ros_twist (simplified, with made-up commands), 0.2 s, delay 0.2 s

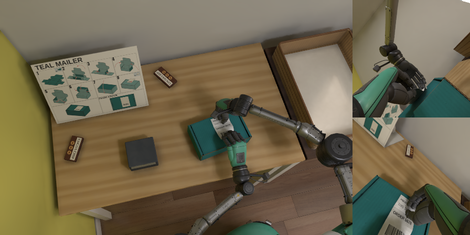R 660 -148 900, -26 11 -96, 95 -13 -28, 8, tips 15 35 124, 21 57 125, 4 58 125, -12 60 122, -27 62 109. L 578 -142 915, 85 -18 -50, -43 31 -85, 0, tips 15 -42 124, 20 -52 125, 4 -52 125, -13 -49 121, -28 -50 110. Base. Camera 336 254 2121, 32 -18 -93, -49 -87 0

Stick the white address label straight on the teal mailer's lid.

right_twist: {linear: {x: 0.000, y: 0.000, z: 0.000}, angular: {x: 0.00, y: 0.00, z: 0.00}}
right_gripper: {position: 0.011}
right_thumb: {thumb_x: 0.000, thumb_y: 0.000, thumb_z: 0.000}
right_index: {index_x: 0.000, index_y: 0.000, index_z: 0.000}
right_middle: {middle_x: 0.000, middle_y: 0.000, middle_z: 0.000}
right_ring: {ring_x: 0.000, ring_y: 0.000, ring_z: 0.000}
right_little: {little_x: 0.000, little_y: 0.000, little_z: 0.000}
left_twist: {linear: {x: 0.000, y: 0.000, z: 0.000}, angular: {x: 0.00, y: 0.00, z: 0.00}}
left_gripper: {position: 0.000}
left_thumb: {thumb_x: 0.000, thumb_y: 0.017, thumb_z: 0.006}
left_index: {index_x: 0.003, index_y: -0.015, index_z: 0.003}
left_middle: {middle_x: 0.003, middle_y: -0.013, middle_z: 0.002}
left_ring: {ring_x: 0.000, ring_y: -0.005, ring_z: 0.000}
left_little: {little_x: 0.000, little_y: -0.008, little_z: 0.000}
cmd_vel: {linear: {x: 0.000, y: 0.000}, angular: {z: 0.00}}
